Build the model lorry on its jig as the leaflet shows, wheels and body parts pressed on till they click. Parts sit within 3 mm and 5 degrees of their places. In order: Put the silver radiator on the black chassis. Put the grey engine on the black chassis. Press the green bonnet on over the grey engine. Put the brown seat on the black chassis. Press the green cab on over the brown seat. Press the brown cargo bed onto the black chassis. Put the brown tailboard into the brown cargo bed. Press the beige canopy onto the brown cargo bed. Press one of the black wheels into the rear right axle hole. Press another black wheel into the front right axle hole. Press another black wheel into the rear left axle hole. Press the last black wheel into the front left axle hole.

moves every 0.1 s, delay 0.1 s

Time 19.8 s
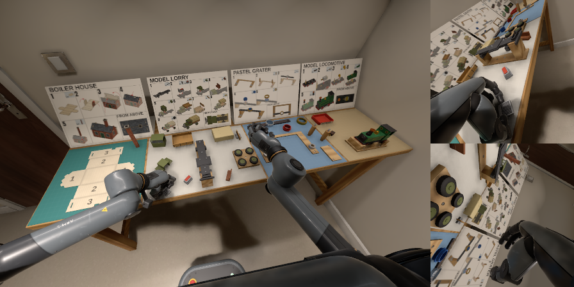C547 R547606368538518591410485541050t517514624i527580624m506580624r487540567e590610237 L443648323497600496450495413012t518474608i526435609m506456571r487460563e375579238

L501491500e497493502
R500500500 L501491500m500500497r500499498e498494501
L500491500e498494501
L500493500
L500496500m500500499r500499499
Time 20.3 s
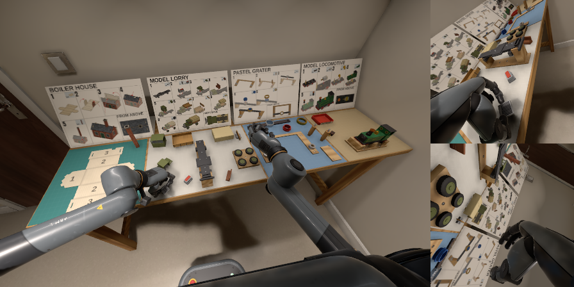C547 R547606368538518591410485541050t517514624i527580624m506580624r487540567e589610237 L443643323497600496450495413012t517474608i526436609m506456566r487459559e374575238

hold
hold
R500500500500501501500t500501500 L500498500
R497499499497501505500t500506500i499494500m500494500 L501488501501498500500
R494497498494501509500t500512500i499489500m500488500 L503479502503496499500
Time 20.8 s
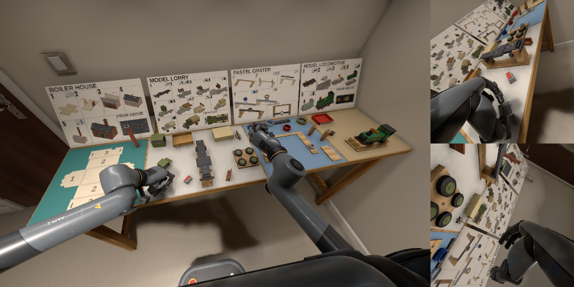C547 R547606368538519590410485541050t517514624i527580624m506580624r487540567e589611237 L443642323497600496450495413012t517474608i526435609m506456565r487458558e373574238

R492496497491499512500t500512500i499488500m500488500 L506479503506492497500
R491496497488497513500t500507500 L509482504508488496500
R491497497487497513500t501510497i500495499m500495498r500500499 L510484505508486495500
R492497498487497513500t499500500i500499500m500498500 L511484506509486495500
R491496498487497513500t500502500i500499500m500498500 L511485506509486496500
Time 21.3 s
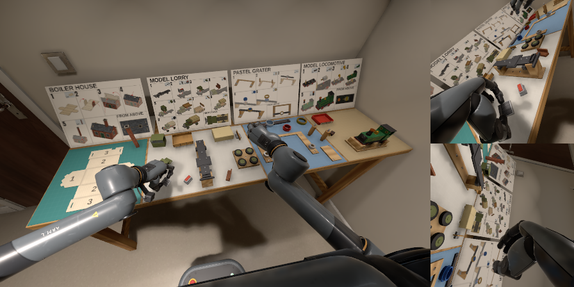C547 R542605366530542586414473543023t517527623i525567624m506567624r487540567e598605244 L447631325503600507466508406012t517474608i526436609m506456565r487458558e374578235

R491496498487498513500t501517495i499491498m500491497r500500498 L510485506509486496500
R492495499486499513500t500500501i500499500m500499500r500500501 L511485505509486495500
R492496499485500512500t500506499i500497500m500497500r500500501 L511485505509486495500
R492496499485500511500t499491502i500503501m500504502 L511484506510485496500
R492496500485501511500t500495501 L511485506509486496500
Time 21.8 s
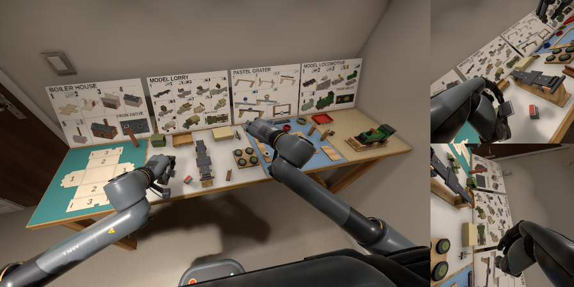C547 R537604365514569571421465550012t517534623i525563624m506562623r487540566e605597253 L453622329508596526494526404012t517474608i526436609m506456565r487458558e383592232

R492495500485501511500i500502501 L511485506509486495500e521522505
R493496500485501510500 L511485506509486495500
R494496500485502510500 L512485506509486496500
R494496501484503510500 L512485506509486496500
R493496501484503510500 L512485506510486495500
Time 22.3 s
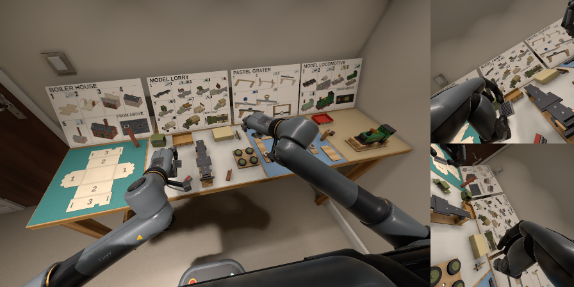C547 R533602364500587549429465562019t517529623i525565625m506564624r487540567e608591262 L459613333506589544523542412012t517474608i526436609m506456565r487458558e396606234

R493495501485503510500 L512485506509486495500
R494495501485503509500 L512485506509486496500
R494496502484503509500 L512485506509486496500
R494496502484504509500 L512485507509486495500e527509518
R494496502484505508500 L512485507509486495500e527506519
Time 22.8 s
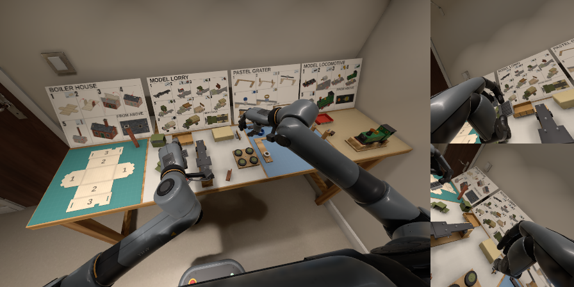C547 R528600364484597521440474575019t517529623i525565625m506564624r487540567e606589272 L465604337499580560549553431012t517474608i526436609m506456565r487458558e412615241

R493496502484505508500 L510487505508488496500e525505516
R493496502484504508500 L508490503506491497500
R493496501485505508500 L504494502503495498500
R493496501485505508500
R493497501484505508500
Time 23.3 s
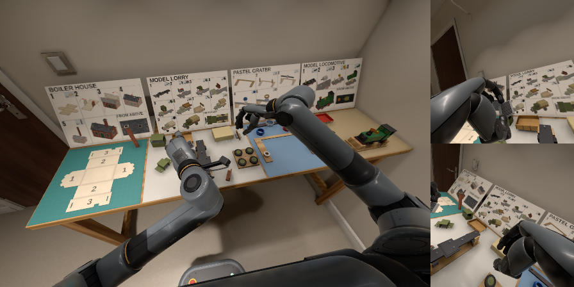C547 R524598364469595493450490586019t517529623i525565625m506564624r487540567e602588280 L470598340492572569565557449012t517474608i526436609m506456565r487458558e423617249

R493497501484506508500
R493497501485506508500
R494497501485506507500
R494496501484506507500
R492497500484507507500
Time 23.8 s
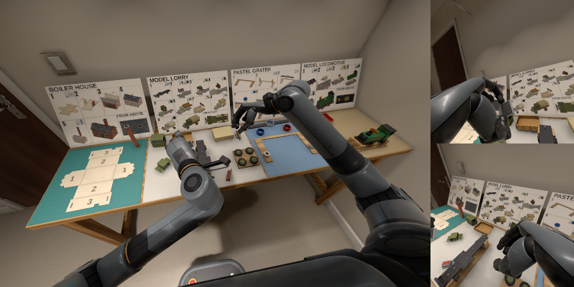C547 R519596364453583470460510591019t517529623i525565625m506564624r487540567e598589285 L470598340492572569565557449012t517474608i526436609m506456565r487458558e423617249

R491497499484507507500
R491498499485507507500
R491498499485507507500
R491498498484507507500
R489497496485507506500
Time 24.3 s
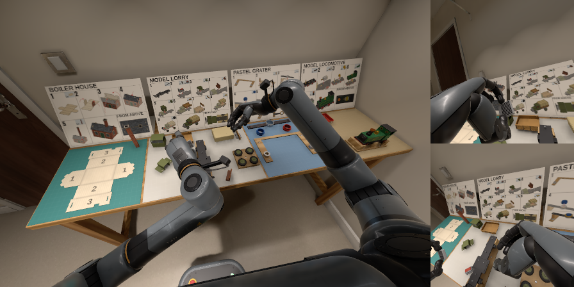C547 R514594363438564455469533589019t517529623i525565625m506564624r487540567e594590289 L470598340492572569565556449012t517474608i526436609m506456565r487458558e423617249

R487498495485508506500
R484498493485508506500
R482498491484508505500
R478498488484509504500
R474499485485510503500
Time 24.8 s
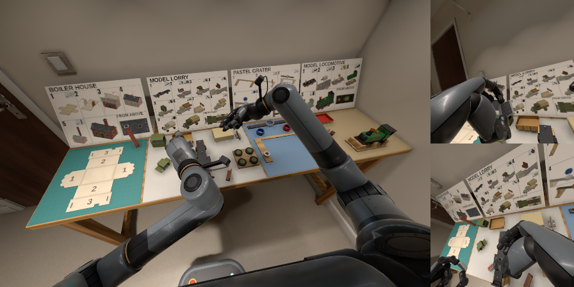C547 R506592359424541449477556580019t517529623i525565625m506564624r487540567e590593290 L470598340492572569565556449012t517474608i526436609m506456565r487458558e423617249

R468501480487510501500
R464503478490508500500
R466506480494505500500
R472507484
R484505491
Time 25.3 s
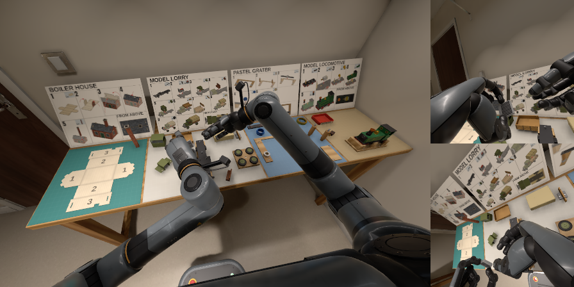C547 R488593350416529454487572569019t517529623i525565625m506564624r487540567e586598289 L470598340492572569565556449012t517474608i526436609m506456565r487458558e423617249

L501500500
hold
hold
R496499497500501499500
R491499494501501497500
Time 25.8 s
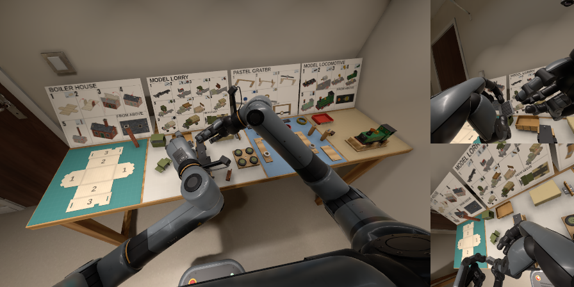C547 R484594347416529454487572569019t517529623i525565625m506564624r487540567e584599288 L470598340492572569565556449012t517474608i526436609m506456565r487458558e423617249

R489501494
R490502495
R491503495
R492503496
R495502497
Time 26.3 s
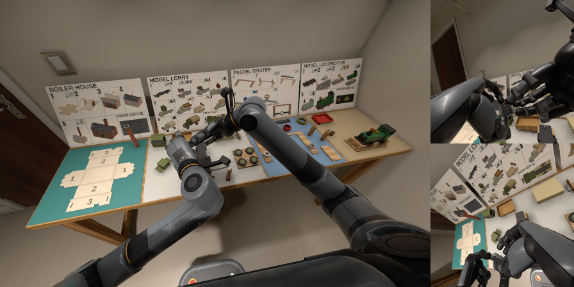C547 R479595344416531455490571569019t517529623i525565625m506564624r487540567e582599289 L470598340492572569565556449012t517474608i526436609m506456565r487458558e423617249

hold
hold
hold
R498501499502501500500
R496501498504502500500
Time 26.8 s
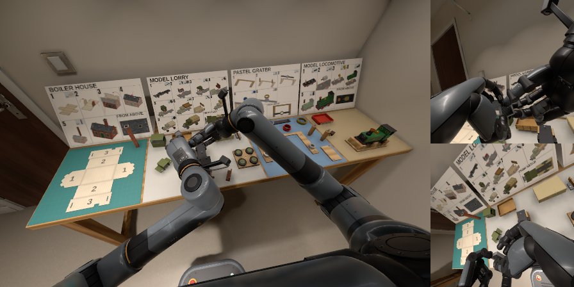C547 R477596344416531456490571570019t517529623i525565625m506564624r487540567e582599289 L470598340492572569565556449012t517474608i526436609m506456565r487458558e423617249

R496500498
hold
hold
hold
Rt500505500i499494499m500496500
hold
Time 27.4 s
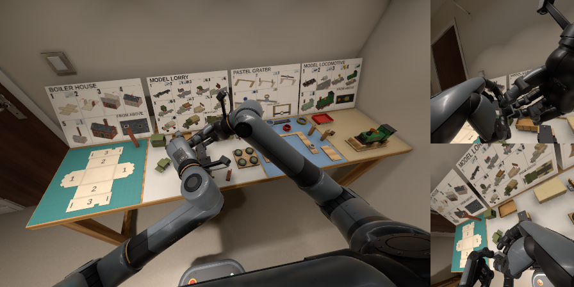C547 R476596343415533458491569572019t517529623i525565625m506564624r487540567e582600288 L470598340492572569565556449012t517474608i526436609m506456565r487458558e423617249

Rt500505500i499494500m500496500
Rt500504500i500496500m500496500
Rt500504500i500496500m500496500
Rt500504500i500495500m500496500
Rt500499500i500496500m500501500
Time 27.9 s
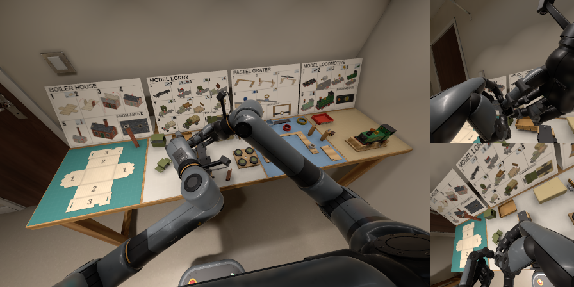C547 R476596343415533458491569572006t517536624i524557625m506559625r487540567e582600289 L470598340492572569565556449012t517474608i526436609m506456565r487458558e423617249

Rt500504499i500499499m500498499
Rt501512496i500496498m500495498r500500498
Rt502519493i499493497m500491496r500500497
Rt502519493i499491497m500491496
Ri499490496m500491496r500500497
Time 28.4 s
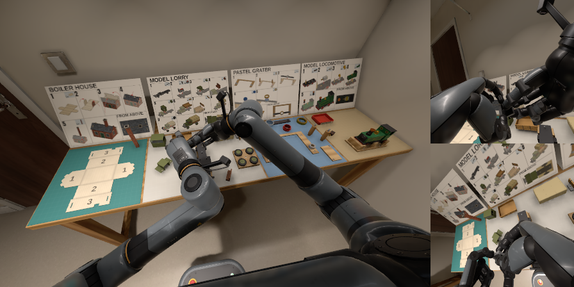C547 R476596343415533458491569572003t517538623i524556625m506558624r487540564e582600289 L470598340492572569565556449012t517474608i526435609m506456565r487458558e423617249

Rr500500497
Rr500500497
Rt503518493r500500497
Lt501498499i500502499
Rr500501497 Lt501500500i500501500
Lt500501500i500499500
Lt500502500i500498500
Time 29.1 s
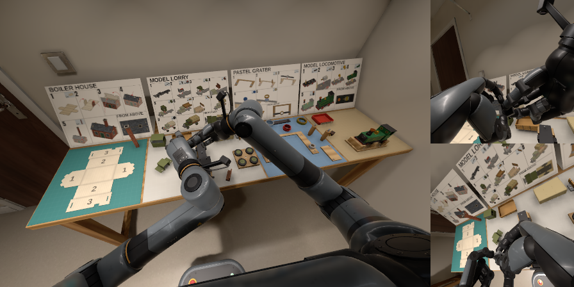C547 R476596343415533458491569572002t517538623i524555624m506557624r487540559e582600289 L470598340492572569565556449012t517474608i526435609m506456565r487458558e423617249

Rr500501499 Lt499503500i500497500
Lt500504500i501497500
Lt500508501i501491500m500500504r500501503
Lt501506500m500500506r500501505
Lm500500506r500501505
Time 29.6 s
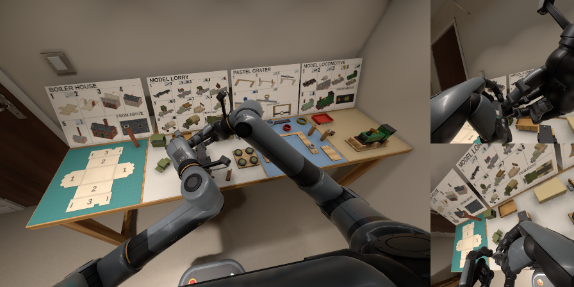C547 R476596343415533458491569572002t517538623i524556624m506557624r487542557e582600289 L470598340492572569565556449020t517479608i526430609m506456566r487458559e423617249

Lt500501499m500500505r500501505
Lm500500504
Lr500500503
hold
Lr500500501
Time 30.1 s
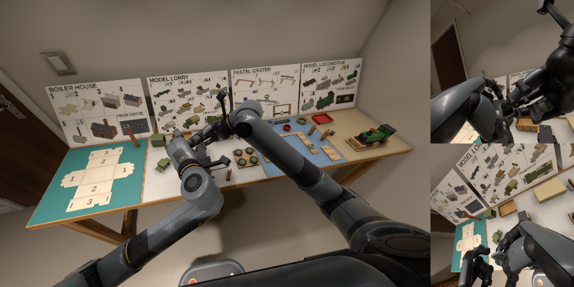C547 R476596343415533458491569572002t517538623i524556624m506557624r487542557e582600289 L470598340492572569565556449026t517483607i527425609m506456575r487460566e423617249

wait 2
L500491492
L501482483
L502480480
L502482481
L501489489
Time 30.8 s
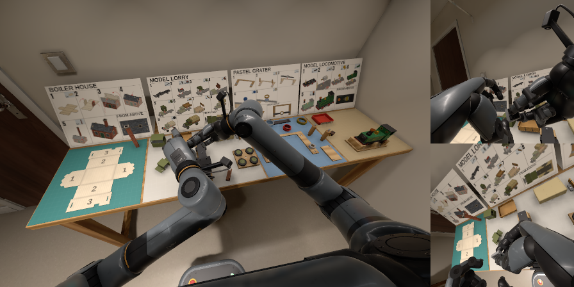C547 R476596343415533458491569572002t517538623i524556624m506557624r487542557e582600289 L471592334492572569565556449026t517483607i527425609m506456575r487460567e425617248

L500496497
hold
hold
R503508500505501502500 L497504503500504504500
R506517500510502504500 L494509506499509507500e475494496
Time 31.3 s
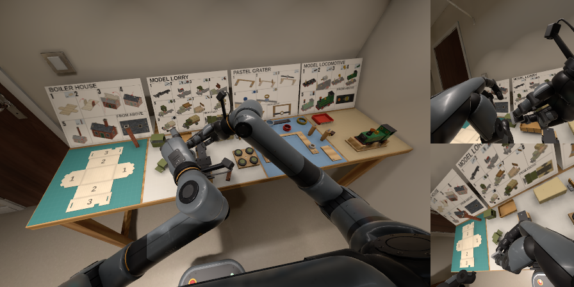C547 R476596343415533458491569572002t517538623i524556624m506557624r487542557e582600288 L471589331492572569565556449026t517483607i527425609m506456575r487460567e426617248

R508523499513504504500 L492512508498512509500e467491494
R508525499515505503500 L491513509498514510500
R508523496517503499500 L490513509498515511500
R507518493517502495500 L490514509498515511500
R506513492516501492500 L490514509498515510500
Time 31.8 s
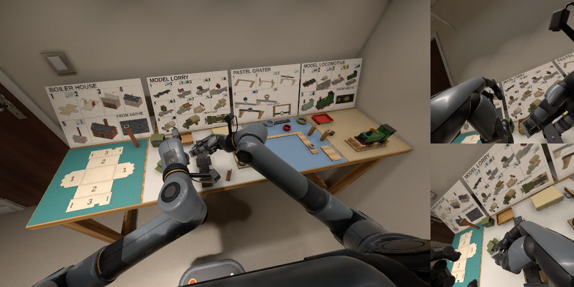C547 R480608343412539472493548588002t517538623i524556624m506557624r487542557e587606274 L467595336495573568541564435026t517483607i527425609m506456575r487460567e409612244

R505509492514500489500 L490514509498514510500
R503506491513498488500 L490514509497514511500
R503504491513497487500 L490514510497515511500e470474497
R503502491513497486500 L490513510498515511500e471473498
R502502491512497486500 L490513510498515510500e475474498
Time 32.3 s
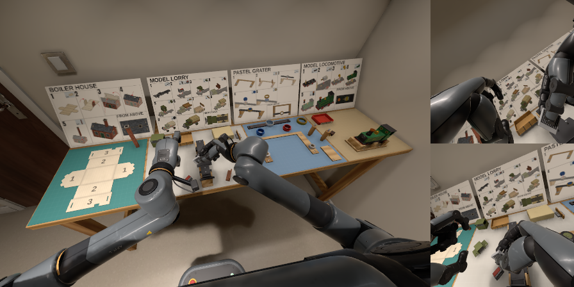C547 R483614339423562484498522597002t517538623i524556624m506557624r487542557e590606269 L461603341498576565507565424026t517483607i527425609m506456575r487460567e391601241

R502502491512497487500 L490514510498515510500e479475499
R502501492512497487500 L490514509498514511500e481474501
R502501492512497486500 L491513509498514511500e484475503
R502502492512496486500 L491513510497515510500
R502502492512496487500 L490513510497515510500
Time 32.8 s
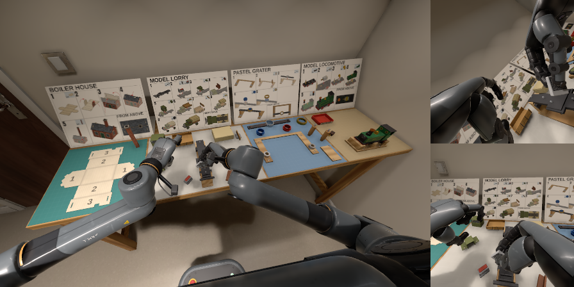C547 R485616335444583498495499600002t517538623i524556624m506557624r487542557e591604271 L456611346499578563472560425026t517483607i527425609m506456575r487460567e380587241

R502502493512497487500 L490514510498515511500
R502503493512497487500 L490514510498515511500
R502503493512496487500 L491513509497514510500
R503502494513497487500 L493511508497512509500
R503503495512497487500 L494509507498510507500
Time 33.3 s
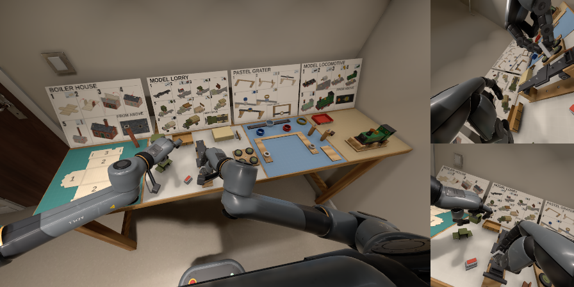C547 R487617331466593516485478596002t517538623i524556624m506557624r487542557e591603274 L451619352500581559440547435026t517483607i527425609m506456575r487460567e375575246

R502509495510497490500 L496505504499506504500
R501513496507498494500e503499500
R500509497503499497500
hold
hold
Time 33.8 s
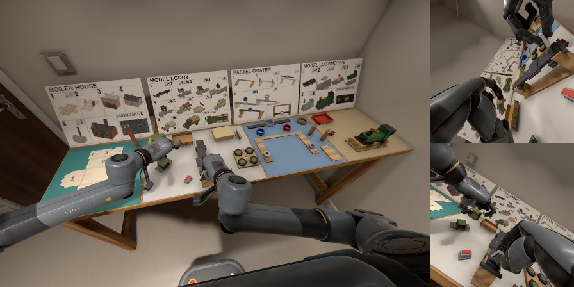C547 R489621329480593530477466591002t517538623i524556624m506557624r487542557e591603275 L449621354500582557431541440026t517483607i527425609m506456575r487460567e374571249

hold
R500500500501502500500
R500501500502505500500
R500501499502506500500
R500502499502505500500
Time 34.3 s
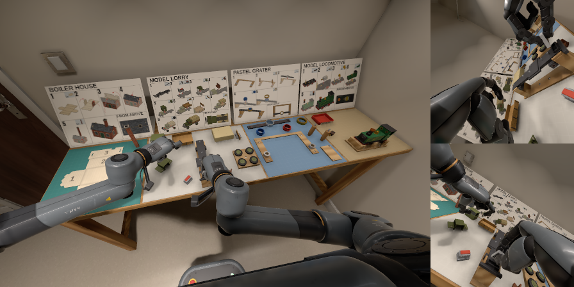C547 R489621329482593533481464591002t517538623i524556624m506557624r487542557e590604274 L449621354500582557431541440026t517483607i527425609m506456575r487460567e374571249

R500504499
R500505500
R500505500500501500500
R501504499
R502502499
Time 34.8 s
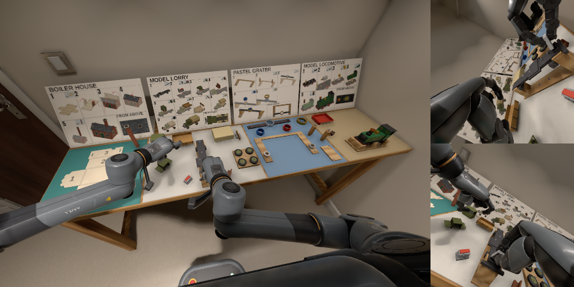C547 R489624329483592535485463592002t517538623i524556624m506557624r487542557e588606273 L449621354500582557431541440026t517483607i527425609m506456575r487460567e374571249

R503501499
R502501501495499498500
R500501503489498495500 L500500500
R499501504487498493500
R498502505486499492500e486498519
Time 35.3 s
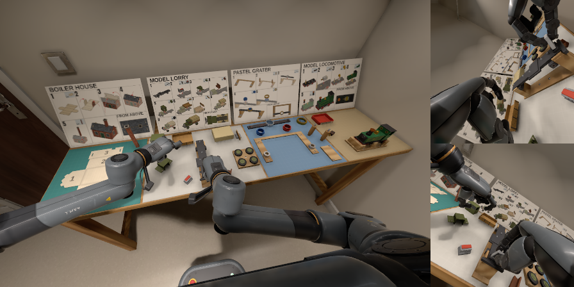C547 R490624330487596525482473595002t517538623i524556624m506557624r487542557e587605275 L449621354500582557431541440026t517483607i527425609m506456575r487460567e374571249

R497503505485499491500t502517493i499489495r500501499e482498522
R497503505486499491500
R497502504491499493500 L501500500
R498502502496500496500
R499502501499500498500
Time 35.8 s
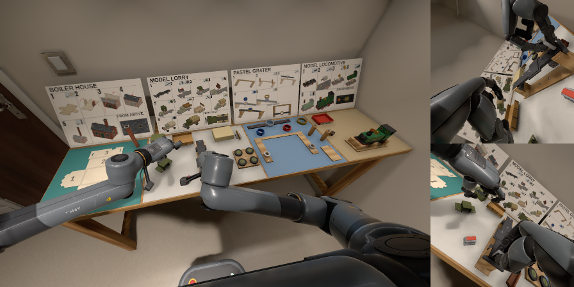C547 R488625331501600503478497598002t517538623i524556624m506556624r486543556e578605284 L449622353500582557431541440026t517483607i527425609m506456575r487460567e374571249

hold
hold
hold
Rt501509497i500494498m500496498 L490497498502498498500
Rt500501500i500500501m500499500 L480495496504497497500
Rt500499500i500501500m500501500 L476495494505496496500
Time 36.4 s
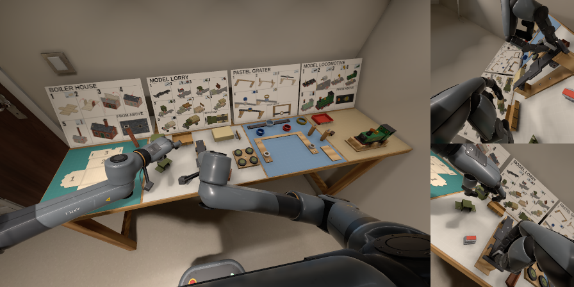C547 R488625331502600502478498598002t517538623i524556624m506556624r486543556e577605285 L448621353500581558433543440026t517483607i527425609m506456575r487460567e374572246

Rt500499500i500502500m500502500 L478495495505496497500
R500500501t500498500i500502499m500503500 L486498498
R500497501t500498500i500503500m500503500 L496499500501499499500
R499488501500499500500t500491500i501509500m500508500r500499504
R496479501501497500500t500486500i501514500m500513500r500499505 L501500500
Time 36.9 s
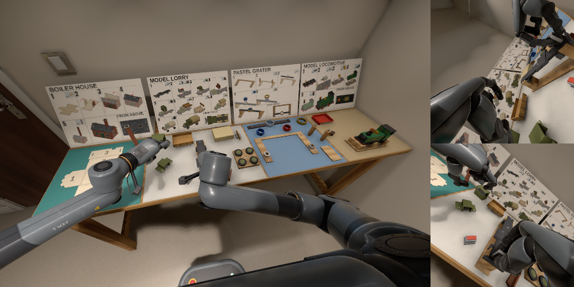C547 R488625331502600502478498598008t517535623i525559624m506560624r486543556e577605285 L439619351501578563437549440026t517483607i527425609m506456575r487460567e374577236

R487479501502492498500i501512500r500499505
R478484502502486496500t500492500m500508500r500499505
R474491504502483496500r500499505
R474497504502482496500r500499504
R480508503502483496500
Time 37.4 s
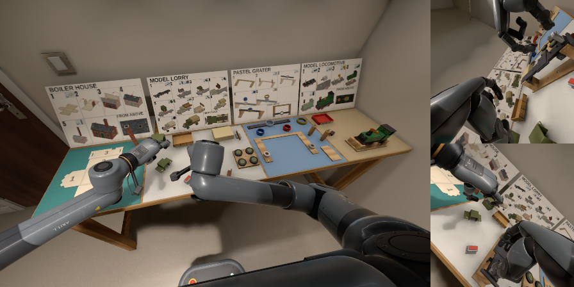C547 R480616333506600506460497592036t517521623i526573624m506573624r487541564e571602293 L439619351501578563438550440026t517483607i527425609m506456575r487460567e374577236

R485518502502483496500r500500501
R489524501502483496500r500500501e506494504
R490526502503483496500
R489527501502483497500
R489527501502483497500
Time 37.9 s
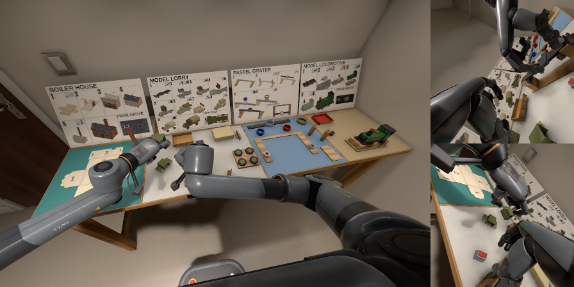C547 R471626334512598513432498573037t517520623i526573624m506574624r487540567e570598298 L439619351501578563438550440026t517483607i527425609m506456575r487460567e374577236

R492526501502487497500
R496522501501492498500
R498514500500496500500
hold
hold
